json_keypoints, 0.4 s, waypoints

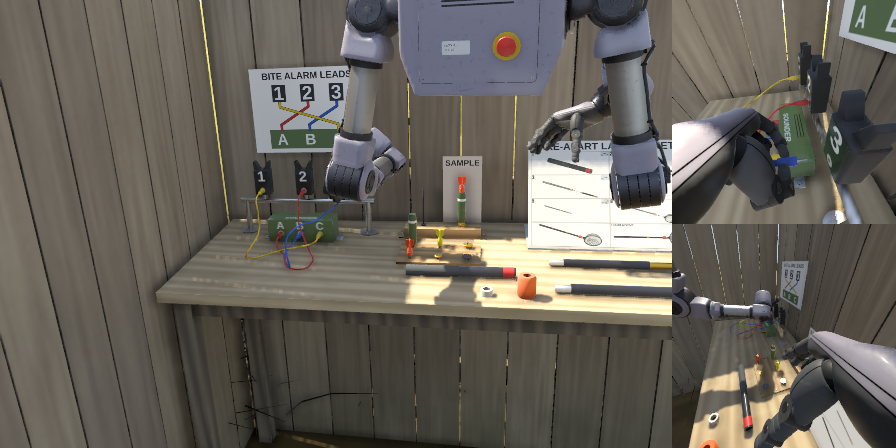R 298 -123 304, -41 32 -85, 51 85 7, 96, tips 15 -12 123, 26 105 124, 5 106 125, -16 106 122, -40 102 103. L 374 453 132, 44 11 -89, 39 -92 8, 1, tips 15 -34 108, 22 -55 110, 5 -45 63, -12 -43 56, -28 -40 51. Base. Camera -1261 -185 696, 87 35 -34, 35 -93 -6
{"right": {"points": [347.4, -161.4, 406.8, 268.5, -172.6, 300.1, 328.2, -73.5, 308.5], "thumb": [15.0, -12.1, 123.1], "index": [25.9, 105.5, 124.4], "middle": [5.0, 106.4, 125.3], "ring": [-16.1, 106.2, 121.7], "little": [-39.7, 102.0, 103.2]}, "left": {"points": [321.0, 439.0, 238.9, 377.8, 443.2, 132.8, 369.8, 462.0, 131.2], "thumb": [14.9, -34.4, 108.4], "index": [21.6, -55.0, 109.9], "middle": [5.0, -45.0, 62.9], "ring": [-11.8, -43.2, 56.0], "little": [-27.8, -40.3, 51.1]}, "base": [0.0, 0.0, 0.000]}

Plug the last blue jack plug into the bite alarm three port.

{"right": {"points": [347.2, -161.4, 406.7, 268.2, -172.5, 299.9, 328.0, -73.4, 308.4], "thumb": [15.0, -12.0, 123.1], "index": [25.9, 105.4, 124.4], "middle": [5.0, 106.3, 125.3], "ring": [-16.1, 106.2, 121.8]}, "left": {"points": [324.4, 437.1, 236.8, 381.2, 441.3, 130.8, 373.5, 459.6, 129.2], "thumb": [16.9, -38.9, 106.9], "index": [21.5, -50.6, 107.5], "middle": [5.0, -45.0, 63.8], "ring": [-11.8, -42.1, 57.0], "little": [-27.8, -39.3, 52.1]}, "base": [-0.1, 0.0, 0.000]}
